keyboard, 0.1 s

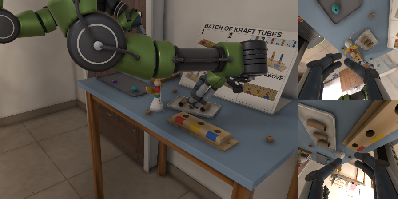R 140 291 712, -49 79 38, -25 29 -92, 30, tips 0 -24 145, 12 23 146, -12 23 147. L -35 194 902, 32 86 -40, 95 -30 12, 5, tips 0 -1 142, 12 -23 147, -12 -23 147. Base. Camera 1185, 1 39 92, 100 -2 0

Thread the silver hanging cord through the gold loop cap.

R> r11 s4 L> x1
